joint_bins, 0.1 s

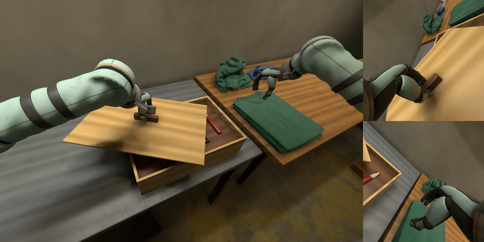R joints 39 87 -9 95 102 -84 42, 556 -462 214, 0 -1 -100, 100 0 0, 45, tips 13 10 105, 18 68 105, 3 69 106. L joints 91 34 -60 96 84 -93 80, 560 -39 174, -1 0 -100, -89 46 1, 11, tips 13 -29 104, 17 -52 105, 4 -52 105. Torso joints 168. Base. Head -17 33. Camera 197 -28 524, 65 -24 -72, -29 -96 6

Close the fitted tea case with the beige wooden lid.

128 128 128 128 128 128 128 144 128 128 128 128 128 128 128 128 128 135 118 122 122 128 119 150 0 128 128 128 128 128 128 128 128 128 128 128 128 128 128 128
